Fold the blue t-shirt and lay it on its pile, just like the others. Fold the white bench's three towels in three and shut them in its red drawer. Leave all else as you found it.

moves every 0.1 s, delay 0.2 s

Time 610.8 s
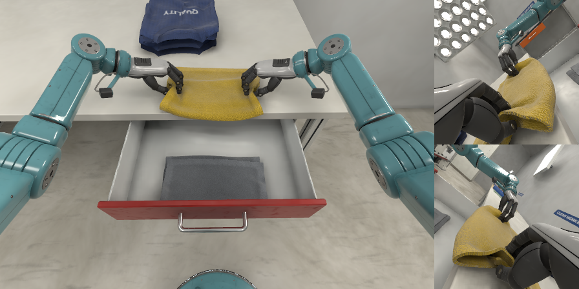C556 R525606370464593510411463525006t516541622i521561624m504563624e578576294 L467606371536593511411538473005t515459622i520439625m504438624e418576293 E500556

Rt501507498i500492498
hold
Rt501508498
hold
Rt500508497m500497499
Rt500509497i499491497m500496499
hold
R500500501 L500500500
R500498501500500499500 L500499501
R500496502 L500496501499500501500
R500493502500500498500 L501493501499500502500
R499491501499500498500 L501490501499500502500
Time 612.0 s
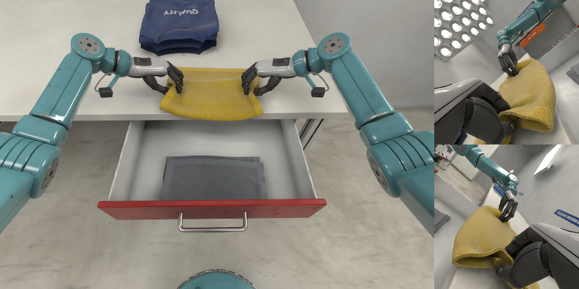C556 R525605370465593510410463525005t516541622i520561625m504562624e578576294 L467605371536593511411537473005t515459622i520439625m504438624e418576293 E500556

R499489500498500498500 L500489500499500502500
R500489499498500499500 L499489499498500501500
R501489499498500500500 L499489498497500500500
R501491498497500500500 L500490498497500500500
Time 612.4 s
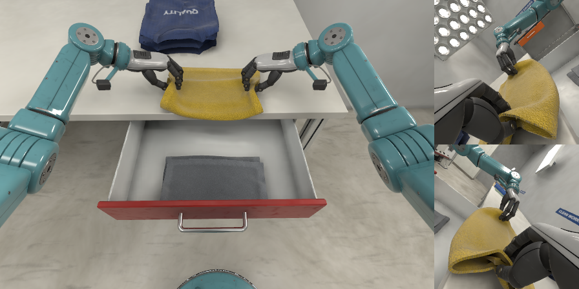C556 R525601370467594508409466525005t516541622i520561625m504562624e577574295 L467601371533594509410534473005t515459622i520439625m504439624e418574294 E500556

R501492498 L500492498
R501494498499500500500 L499494498499500500500
R501495498499500500500m500497499 L499496499499500500500
hold
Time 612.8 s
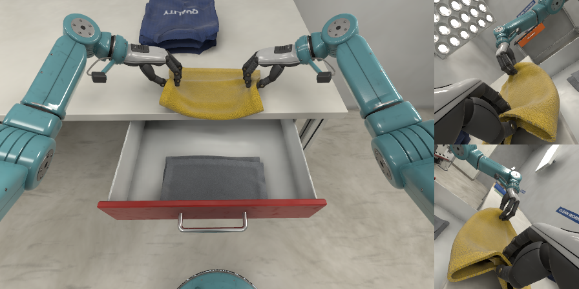C556 R525598369467594505409467526005t516541623i520561625m504562624e578572296 L466598370533594506410533471005t515459622i520439625m504439624e417572295 E500556

hold
hold
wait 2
R499503501500500502500 L500503500500500498500
R499506501501500503500 L500505500501500497500
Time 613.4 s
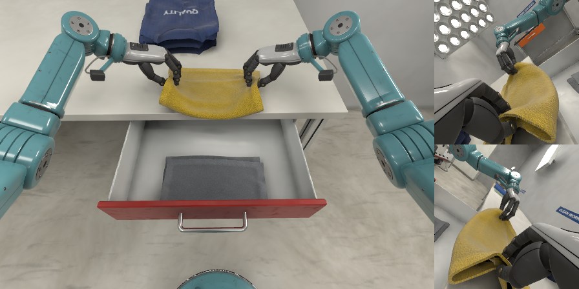C556 R525597369467594504409467526005t516541623i520561625m504562624e579572296 L466597370533594505410533471005t515459622i520439625m504439624e417572295 E500556

R500507501501501504500 L500507501501500497500
R500506501501501503500 L500506501501500497500
R501505500t500504498i500493498m500498499 Lt501496499i500506498m500501500
R502502500500500501500t500496501i501499500m500500501 L498502500t500505502i501501500m500499501
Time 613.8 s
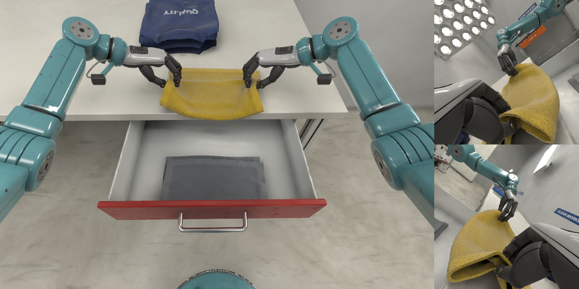C556 R525599369464593505411464527005t516541623i520561625m504562624e578573295 L466599370536593506411536472005t515459622i520439625m504439624e417573294 E500556

R503501499t499488502i501504501m500503501 L498501499t500512502i501496500m500496501
R503501499t500488502i500505501m500504501 L498502499t500513502i500496501
Rt500489501i500505500 Lt500511501i500496500
Rt500496500i500502500 L499500500t500504500
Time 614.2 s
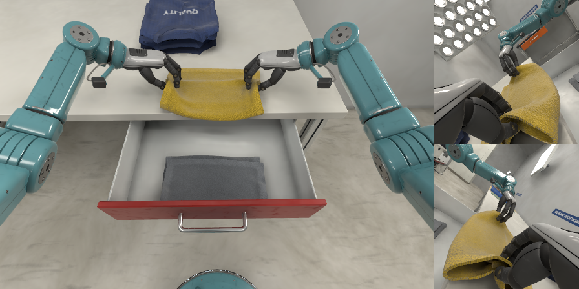C556 R526600369462592506411462527014t515534624i521562625m504563625e579574294 L466600370537592507412538472015t515466624i521437625m504436625e417574294 E500556

hold
Rt500501500 Lt500499500
Rt500501500
Li500501500
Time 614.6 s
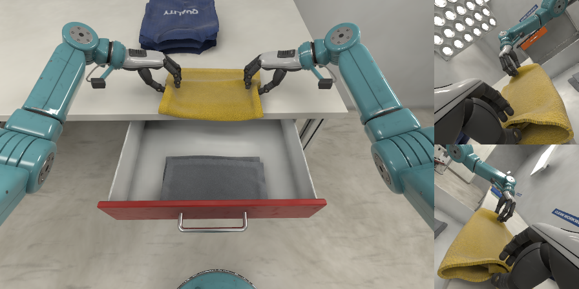C556 R526600369462592506411462527023t515527624i521566626m504566625e579574294 L466600370537593507412538472023t515472624i521434625m504435625e417574294 E500556

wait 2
R500499500 L501500500
L502500501t501495499i500501500m500501500
R500498500 L503500501t500498500m500502500
Rt500499500i500501500 L503500501t500496500i500504500m500505500
R501498500 L503500501t500497500m500505500
Rm500501500 Lt500496500i500504500m500505500
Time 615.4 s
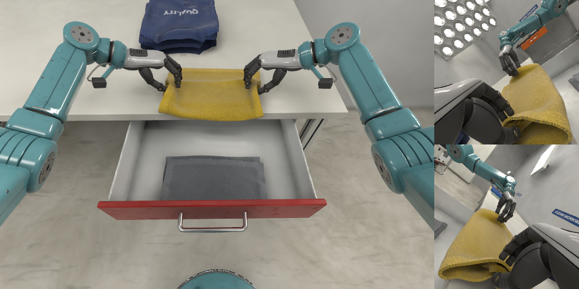C556 R526600369462592506411462527023t515528624i521566626m504566625e579574294 L466600370537593507412538472019t515470624i521436625m504436625e418574294 E500556

R500498500 L502499500t500496500i500504500m500505500
Li500504500m500505500
R500499500 Lt500496500i500504500m500505500
R501499500 Lt500496500i500504500m500505500
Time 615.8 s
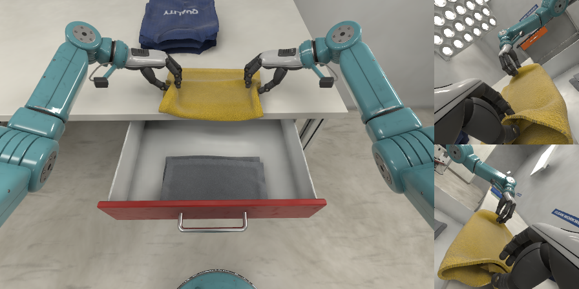C556 R526599369462592506411462527024t515527624i521566626m504567625e579574294 L467600370537593507412538472009t515466624i521441625m504442625e418573294 E500556

Lt500495500i500504500m500505500
Lt500494500i500505500m500506500
Lt500493499i500506500m500507499
Lt500497499i500507499
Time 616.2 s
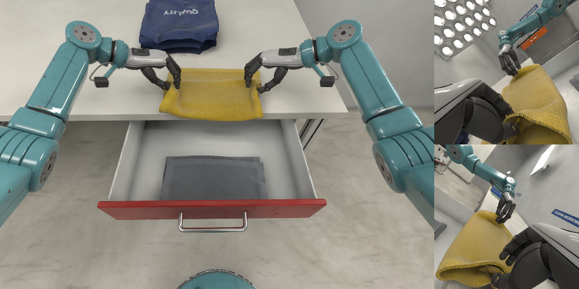C556 R526599369462592506411462527024t515527624i521566626m504567625e579574294 L467600370537593507412538472004t515464625i521444626m504447626e418574294 E500556

Li500508498
Lt500489497i499506498
Lt501482495i499508497m501506497
Lt502477493i498511495m501507496
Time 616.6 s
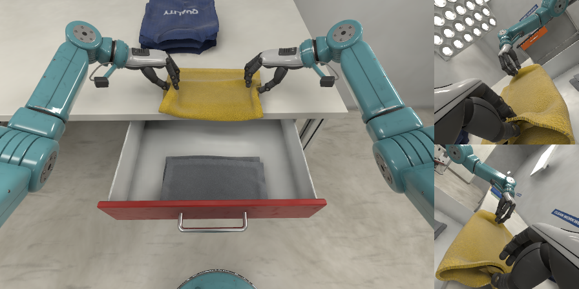C556 R526599369462592506411462527024t515527624i521566626m504567625e579574294 L467600370537593507412538472003t515466626i522448626m503450627e418574294 E500556

Lt502477492m501508496
hold
Li499513495
Rt500502500i500498500m500499500
R499500500t500504499i500497499
R497500501t500501500i500499500
R497499501t500501500i500499500
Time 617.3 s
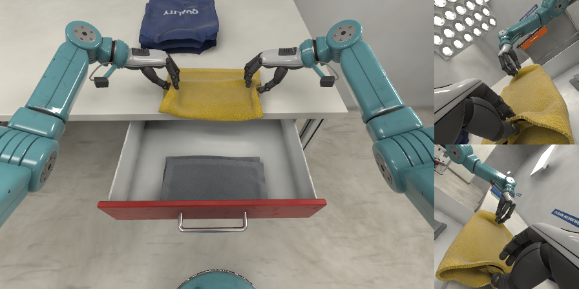C556 R526599369462592506411462527024t515527624i521566626m504567625e579574294 L467600370537593507412538472000t515464626i521447626m503450627e418573294 E500556

R497499501t500505499i500497499m500498499
R497500501t500502500i500497500m500496500
R497500501t500502500i500499500m500499500
Rt500498501i500502501
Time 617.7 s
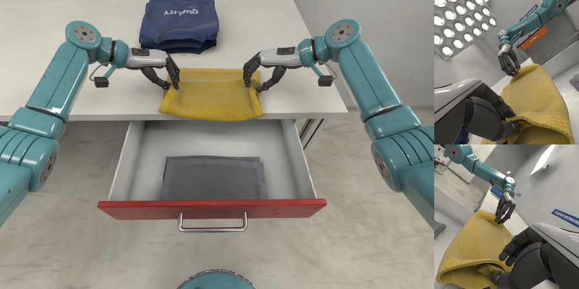C556 R525598369462592506411462527020t515530624i521564625m504565625e578574295 L467600370537593507412538472000t515464626i521447626m503450627e418573294 E500556

R499500500t500499500i500501500m500499500
Rt500505499i500497499m500497499
Rt500503500i500497500m500497500
Rt500504500i500496500m500496500
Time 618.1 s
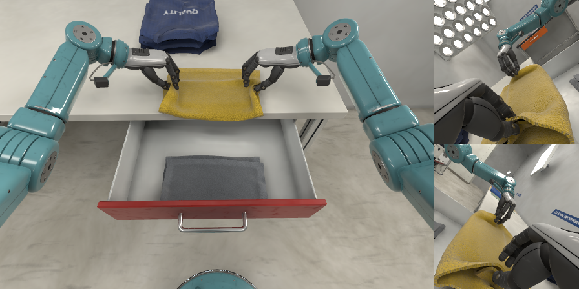C556 R524598370462592506411462527016t515531624i521563625m504563625e578573295 L467600370537593507412538472000t515464626i521447626m503450627e418574294 E500556

Rt500499500i500501500m500501500
Rt500506498i500497499m500498499
Rt500499500i500501500m500501500
Rt500505499i500497500m500498500
Rt501509497i499494498m500496499
Rt501513496i499491497m500495498
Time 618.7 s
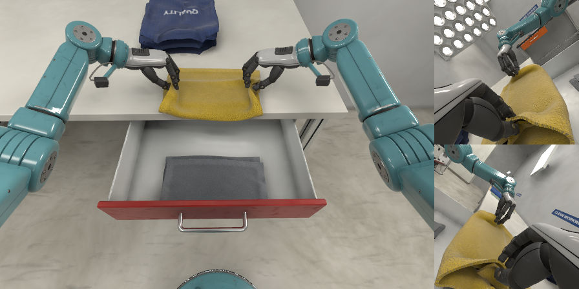C556 R524598370462592506411462527009t515536623i521560625m504560625e578573295 L467600370537593507412538472000t515464626i521447626m503450627e418573294 E500556

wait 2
Rt501509497i500493498
Rm500497500
hold
Ri500492497
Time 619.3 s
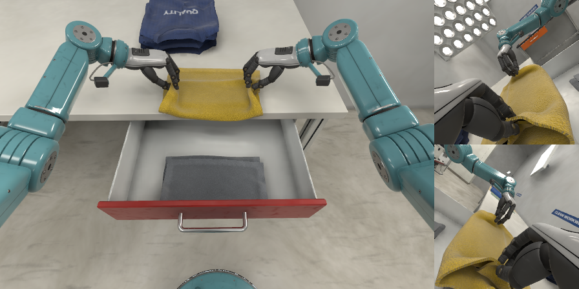C556 R524598370462592506411462527001t516541623i521556624m504556624e578573295 L467600370537593507412538472000t515464626i521447626m503450627e418573294 E500556

Rt501510497m500497499
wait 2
Rt501511496i499492497m501496498
Ri499491497
R500499500 L500499500
R500498499 L500497500
R501496499500500499500m500496499 L500495499
R501496499 L500494499500500501500
R501495499500500499500 L500494498
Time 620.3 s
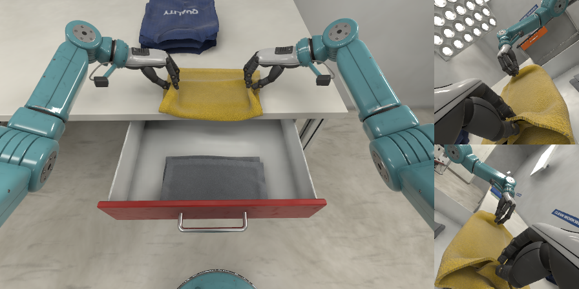C556 R524598370462592506411462527000t516541623i521556625m505556624e578573295 L467599370537593507412538472000t515464626i521447626m503450627e418573294 E500556

R500494498 L500492498500500501500
R500492498499500499500 L499491498499500501500
R501492497499499498500 L499489498499500501500
R501491497499499498500 L500488497499500502500
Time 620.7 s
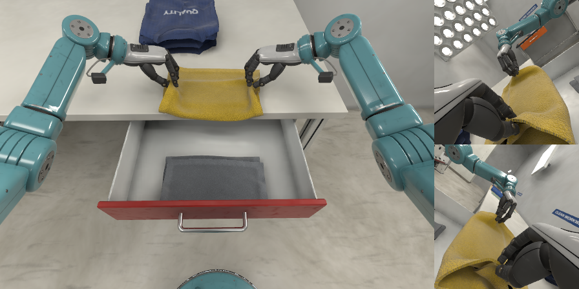C556 R525595369464593506411464527000t516541623i521556625m504555625e579573295 L467596370536593506411536472000t515464626i521447626m503450627e417573294 E500556

R501490497 L500488496499500502500
R500488497499500498500e505493502 L500488496499501502500
R500488496498499498500 L500489496498501501500
R501489496498499498500 L500489496498501501500
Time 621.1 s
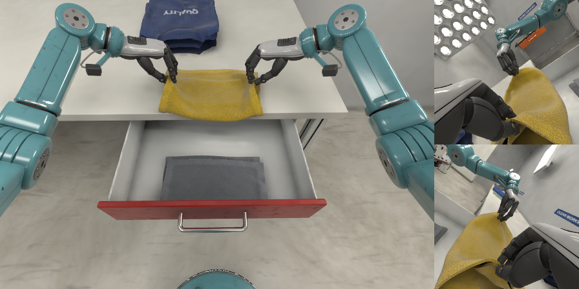C556 R525592368466594504410466527000t516541623i521556625m504555625e580571296 L467591368534594505410534471000t515464626i521447626m503450627e416571295 E500556

R501491497 L499490496498501502500
R500491498499500499500 L499491497
R500492497498499499500i499491497 L499493497499500501500
R500493497t501511496 L500494497499500501500
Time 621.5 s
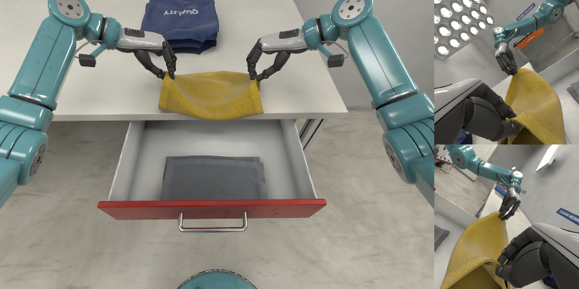C556 R525588366468595502409469527000t516541623i521556625m504555625e581569296 L467587367532595502409531472000t515464626i521447626m503450627e415569296 E500556

R500495498 L500495498
R500495499500500499500 L500496499
R500496499 L500497499
L500498499499500500500
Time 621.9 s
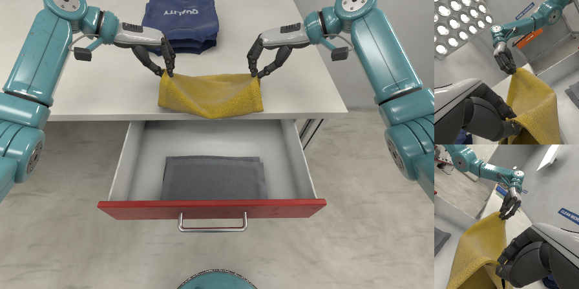C556 R525585365469595500408470526000t516541623i521556625m504554625e581567297 L467585365530595501409529471000t515464626i521447626m503450627e415569296 E500556

hold
hold
hold
hold
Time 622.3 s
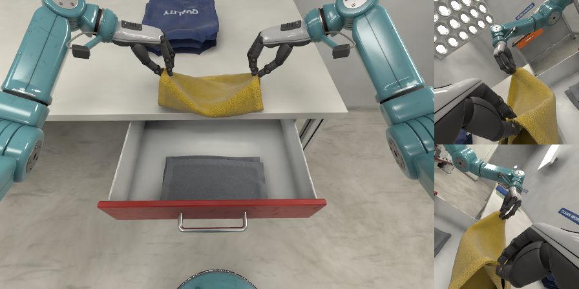C556 R525584365470595500408471526000t516541623i521556625m504554625e581567297 L467584365530595500409529471000t515464626i521447626m503450627e415568296 E500556

R501498499 L499497499500501501500
R501495499 L499495498
R501493498499500499500 L498493497
R501492497499499499500 L498493497
R501492497 L498492497500500501500
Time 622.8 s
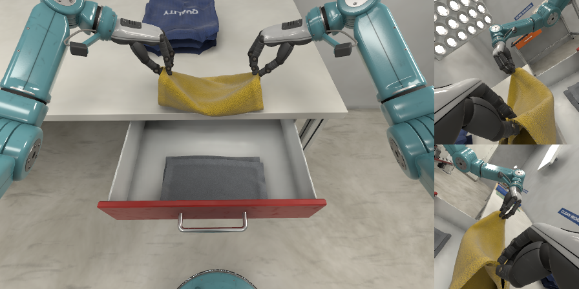C556 R526582364470595500408471526000t516541623i521556625m504554625e582567297 L466582365530596500408528472000t515464626i521447626m503450627e414567296 E500556

R501492497 L499492496
R501492496500500499500 L499491495500501501500
R501491494500499498500 L498491494500501501500
R501491493 L498491493499501501500
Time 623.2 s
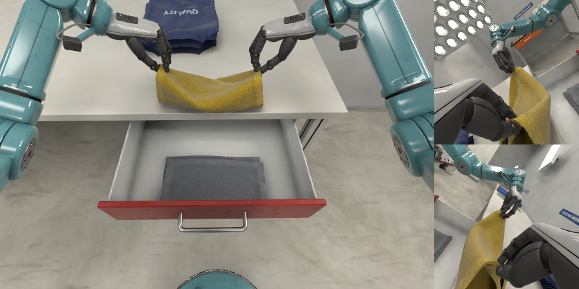C556 R526579363472596499407473526000t516541623i521556625m504554625e583565298 L466579363528596500408527472000t515464626i521447626m503450627e413567296 E500556

R501492492500499499500 L498492491499501501500
R501493490i500491497 L499492489
R501493488499499499500 L499493487500501501500
R501493485t501512496 L499494484e489502494
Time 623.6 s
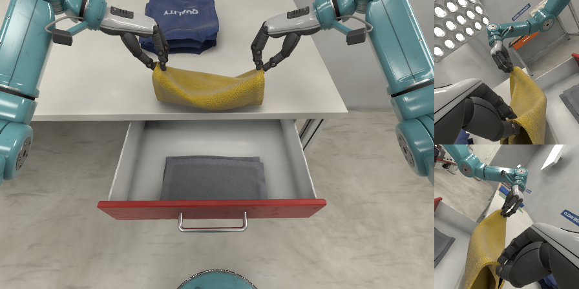C556 R527576360473596499406474524000t516541623i521556625m504554625e584565297 L465575360527596499407526473000t515464626i521447626m503450627e412566296 E500556

R501494483m500496499 L499494482
R501495480500499500500 L499495480499501501500
R502496479i499490496m500496498 L499496479
R501499479499499499500t501512495 L500499478
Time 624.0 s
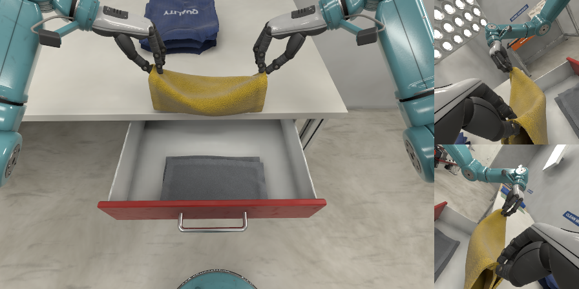C556 R527573353474597498406475524000t516542623i522555625m504554625e587566295 L464573353526597499407525474000t515464626i521447626m503450627e408568293 E500556

R501501478499499499500 L500501477500501500500
R500505477 L499505477
R501508477500499501500 L500509477
R501511479 L500512479499501500500
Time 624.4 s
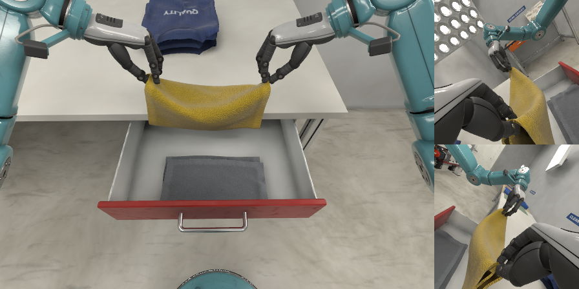C556 R528573344475597497406476523000t516542623i522555625m504553624e592570292 L464573343525597498406524475000t515464626i521447626m503450627e403571289 E500556

R501513481500499500500 L500513481
R500514484 L500513485500501500500
R500514487 L500514487
R500516490499499500500 L500516490
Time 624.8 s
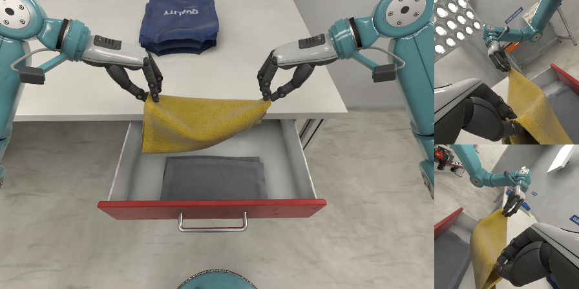C556 R528578334475597497405476522000t516542623i522555625m504553624e597576284 L464578334525597498406524476000t515464626i521447626m503450626e399577281 E500556

R500518492 L500518491
R500518493 L500518493
R500517495 L500517495
R500516497 L500515497
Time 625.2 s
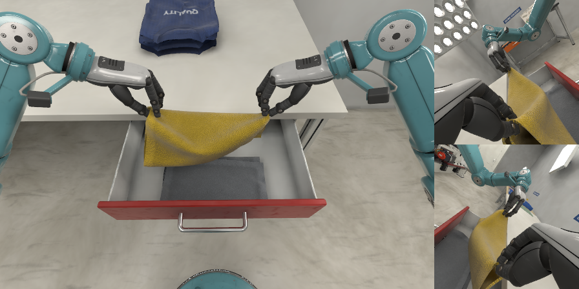C556 R528586331475597496405476521000t516542623i522555625m504553624e598580280 L464586330525597498406524476000t515464626i521447626m503450626e397581276 E500556

R500514499 L500514499
R500512499 L500513500
R500511500 L500511500
R500510500 L500510500
